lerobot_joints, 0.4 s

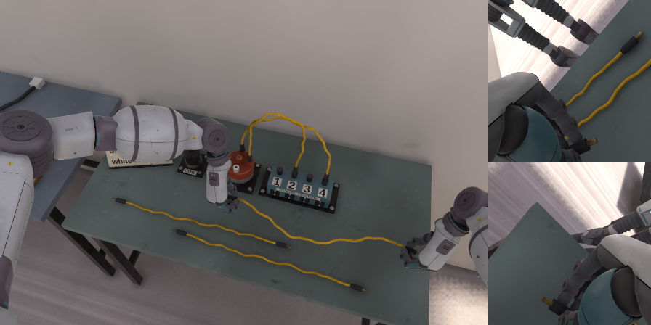R joints 98 62 -112 73 -59 80 3, 648 -503 122, 35 34 -87, -94 17 -31, 7, tips 22 45 153, 34 74 155, 10 71 155. L joints 99 29 -113 84 -58 66 36, 667 40 123, 28 -35 -89, 96 7 27, 7, tips 21 -44 153, 34 -72 155, 10 -71 155. Torso joints 551. Camera 143 -172 1149, 53 17 -83, 29 -96 -2
{"right_j1.pos": 97.8, "right_j2.pos": 61.6, "right_j3.pos": -111.8, "right_j4.pos": 73.2, "right_j5.pos": -59.1, "right_j6.pos": 80.4, "right_j7.pos": 2.7, "right_grip.pos": 6, "right_thumb_x.pos": 21.5, "right_thumb_y.pos": 45.2, "right_thumb_z.pos": 153.5, "right_index_x.pos": 33.5, "right_index_y.pos": 73.8, "right_index_z.pos": 154.6, "right_middle_x.pos": 9.9, "right_middle_y.pos": 70.7, "right_middle_z.pos": 155.1, "left_j1.pos": 99.2, "left_j2.pos": 29.4, "left_j3.pos": -112.6, "left_j4.pos": 84.0, "left_j5.pos": -57.7, "left_j6.pos": 65.9, "left_j7.pos": 36.0, "left_grip.pos": 6, "left_thumb_x.pos": 20.6, "left_thumb_y.pos": -44.4, "left_thumb_z.pos": 153.5, "left_index_x.pos": 33.6, "left_index_y.pos": -71.9, "left_index_z.pos": 154.9, "left_middle_x.pos": 9.7, "left_middle_y.pos": -71.4, "left_middle_z.pos": 154.5, "t1.pos": 551.0}

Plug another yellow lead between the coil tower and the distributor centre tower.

{"right_j1.pos": 94.0, "right_j2.pos": 67.2, "right_j3.pos": -105.3, "right_j4.pos": 82.2, "right_j5.pos": -50.7, "right_j6.pos": 67.1, "right_j7.pos": 1.0, "right_grip.pos": 0, "right_thumb_x.pos": 24.3, "right_thumb_y.pos": 72.2, "right_thumb_z.pos": 142.8, "right_index_x.pos": 31.6, "right_index_y.pos": 62.6, "right_index_z.pos": 150.7, "right_middle_x.pos": 8.2, "right_middle_y.pos": 57.7, "right_middle_z.pos": 149.1, "left_j1.pos": 96.2, "left_j2.pos": 42.2, "left_j3.pos": -107.2, "left_j4.pos": 91.7, "left_j5.pos": -57.3, "left_j6.pos": 55.1, "left_j7.pos": 28.2, "left_grip.pos": 0, "left_thumb_x.pos": 24.4, "left_thumb_y.pos": -72.2, "left_thumb_z.pos": 142.6, "left_index_x.pos": 31.0, "left_index_y.pos": -58.3, "left_index_z.pos": 149.8, "left_middle_x.pos": 8.3, "left_middle_y.pos": -59.5, "left_middle_z.pos": 148.8, "t1.pos": 551.1}
